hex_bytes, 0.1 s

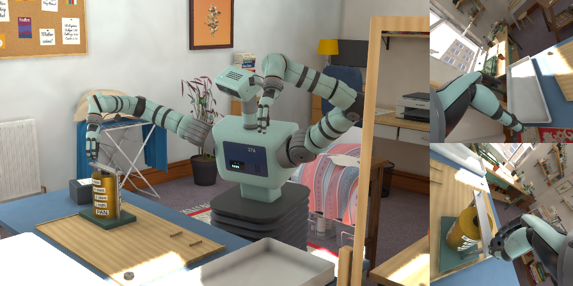R -441 500 1841, 0 100 0, -12 0 -99, 21, tips 13 21 104, 18 53 105, 3 55 105. L 153 324 1536, 1 100 0, 28 0 96, 81, tips 13 10 103, 18 -89 104, 3 -90 105. Base. Camera 1557, 0 24 97, 100 -1 0

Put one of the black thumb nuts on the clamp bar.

800800800800800800ECA800800800800800800800800800800800800800800800000800800800800800800800800800800800800
